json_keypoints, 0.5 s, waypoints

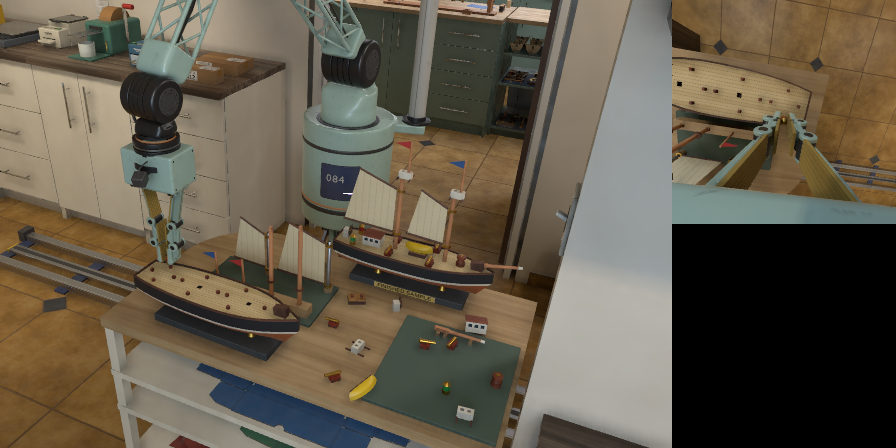R 781 -280 938, 0 0 -100, -23 -97 0, 12. Base. Camera 1814 217 1635, -87 -12 -49, -16 99 4
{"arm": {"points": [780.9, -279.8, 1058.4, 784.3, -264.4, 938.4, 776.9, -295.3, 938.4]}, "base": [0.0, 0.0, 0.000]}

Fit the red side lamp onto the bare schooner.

{"arm": {"points": [782.1, -278.3, 1050.4, 784.2, -268.5, 930.4, 779.5, -288.0, 930.4]}}
